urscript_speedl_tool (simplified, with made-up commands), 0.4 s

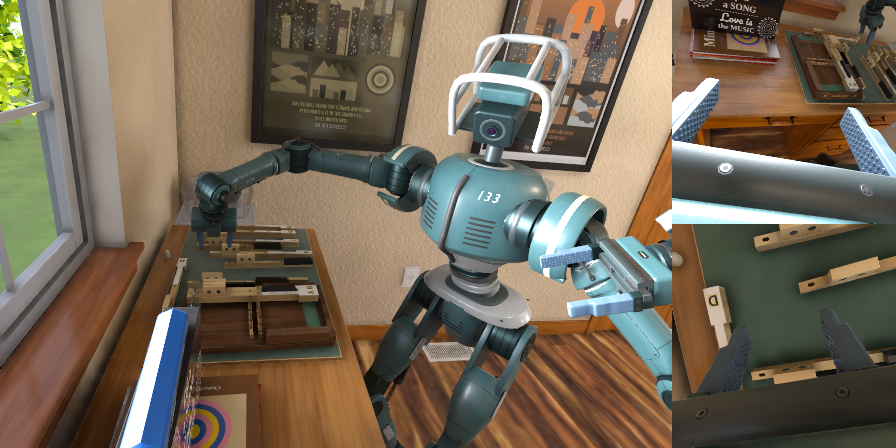R -276 513 1004, -9 90 43, 98 0 21, 63. L 370 273 519, -90 41 15, 12 -9 99, 110. Base. Camera 631, 4 39 92, 99 -11 0

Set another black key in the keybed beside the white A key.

right: speedl(in_tool([0.202, -0.009, 0.104, -0.03, -0.02, 0.02]), a=5)
right: rq_move(109)
left: speedl(in_tool([0.000, 0.000, 0.000, 0.00, 0.00, 0.00]), a=5)
left: rq_move(0)
set_base([0.000, 0.000, 0.000])
